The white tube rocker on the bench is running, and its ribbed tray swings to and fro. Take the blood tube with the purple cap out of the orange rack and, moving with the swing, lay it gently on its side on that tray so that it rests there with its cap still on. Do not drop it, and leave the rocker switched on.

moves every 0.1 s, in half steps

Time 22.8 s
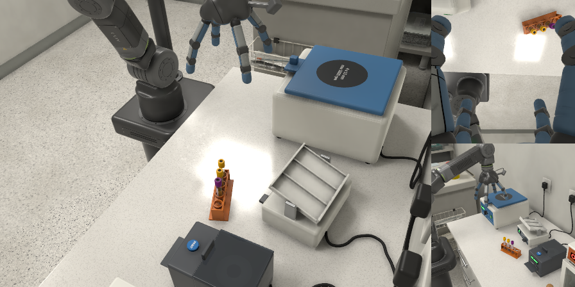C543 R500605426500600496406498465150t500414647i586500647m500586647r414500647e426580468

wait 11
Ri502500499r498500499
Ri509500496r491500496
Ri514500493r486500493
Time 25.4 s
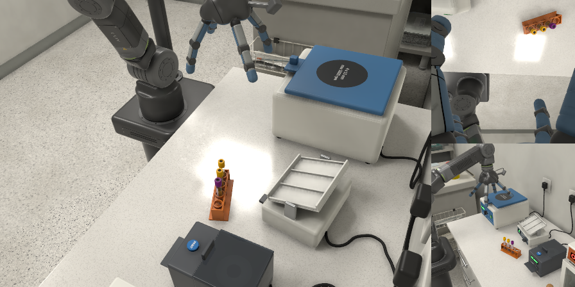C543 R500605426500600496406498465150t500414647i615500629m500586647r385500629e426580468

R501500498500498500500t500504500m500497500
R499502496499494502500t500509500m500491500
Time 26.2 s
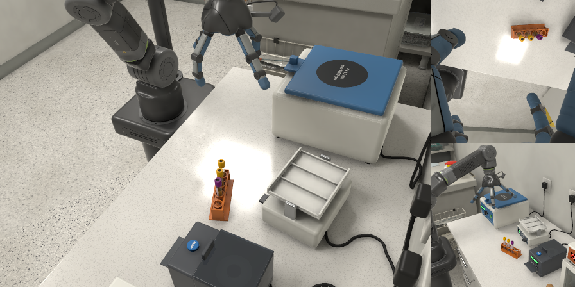C543 R498609421496599490419491443118t500431647i615500629m500565647r385500629e425582464

R491554457488422523500t500507500m500489500
R489556456489420526500t500508500m500489500e489510488
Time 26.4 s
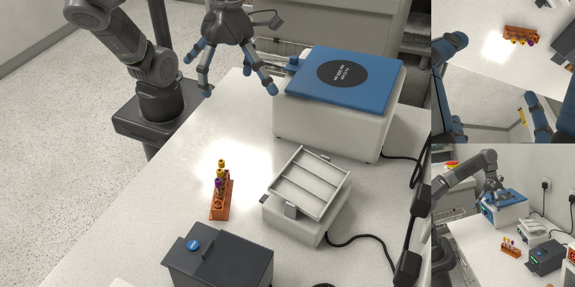C543 R497614416492598484438482424105t500436647i615500629m500557647r385500629e423585461

R491558459490420528500t500508500m500489500e489506494
R490558461490420530500t500508500m500488500
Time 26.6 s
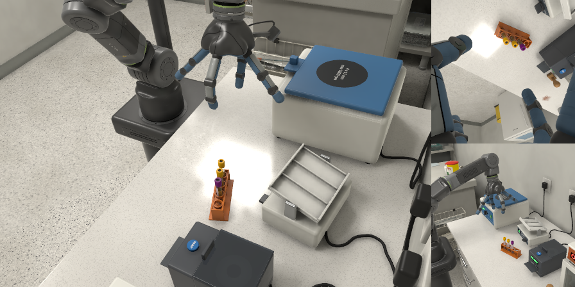C543 R496619413489597478459476412094t500441647i615500629m500551647r385500629e423585460

R490560461494422532500t500508500m500488500
R492560461496422532500t500507500m500487500
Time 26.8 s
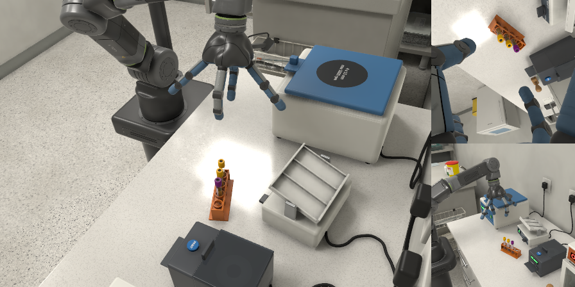C543 R495624409486595473482471406081t500446647i615500629m500544647r385500629e422586459

R491562463497424535500t500510500m500487500
R491562463499424535500t500512500m500487500
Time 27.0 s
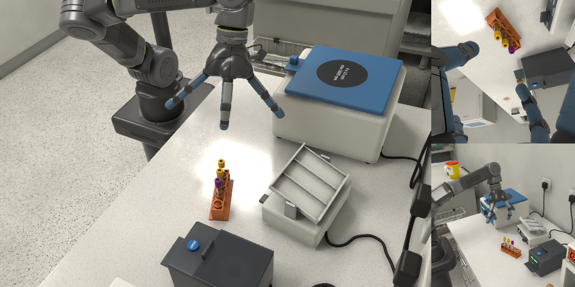C543 R494629406483593469506469405069t500451647i615500629m500536647r385500629e421589456

R491562463500424538500t500512499m500494499
R489562463502424539500t500513499m500494499
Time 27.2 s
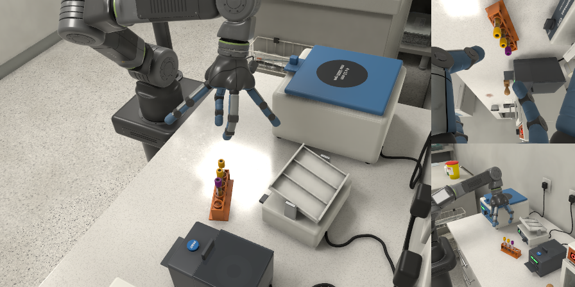C543 R494634403481591465530471409054t500460647i615500629m500530647r385500629e420591453

R489560463501426540500t500513500
R487560462504428539500t500506500m500499500
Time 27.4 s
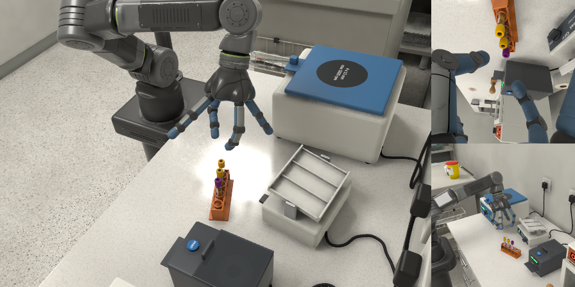C543 R493639399478589460552476418044t500468646i615500629m500528646r385500629e419593451

R489556465506432540500t500507497i499500501m500486495r501500501
R488552466507438536500t500502500i500500499m500499500r500500499e492534468
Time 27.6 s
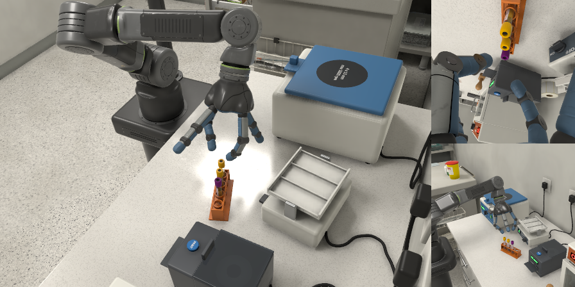C543 R492644396476587457569484430038t500471646i614500629m500525646r386500629e419595449

R490542473507450530500t500506498i499500500m500493497r501500500e491534470
R492532478507462523500t500515494i497500502m500482491r503500502e492530474
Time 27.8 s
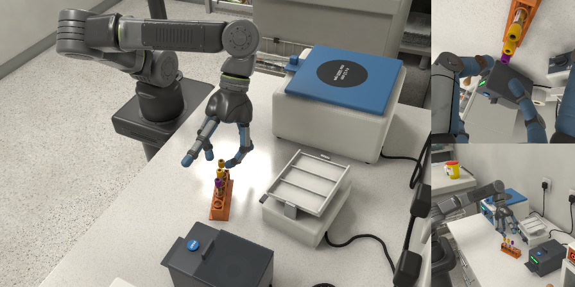C543 R491648394475586455581493442032t500474645i612500631m500522645r388500631e418598447

R494520485504476514500t500499501i502500498m500503502r498500498
R497512491501486509500t500495503i502500498m500510504r498500498
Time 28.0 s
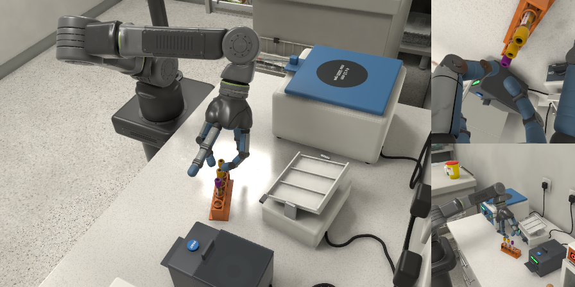C543 R490650392475585454586498449015t500482642i609500634m500512641r391500634e418599445

Ri503500498r497500498
hold
